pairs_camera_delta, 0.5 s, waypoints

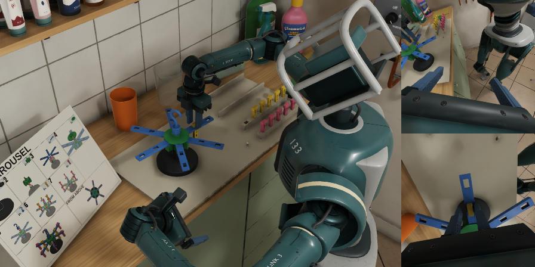R -22 -37 1560, -1 77 63, 72 44 -53, 29. L -23 211 1178, 53 8 84, 48 79 -38, 110. Base. Camera 1091, 0 -78 -63

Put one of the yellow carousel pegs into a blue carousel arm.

R: position x=+22 y=-38 z=-9 rotation rx=-0.1 ry=+0.0 rz=+0.1 grip=+1
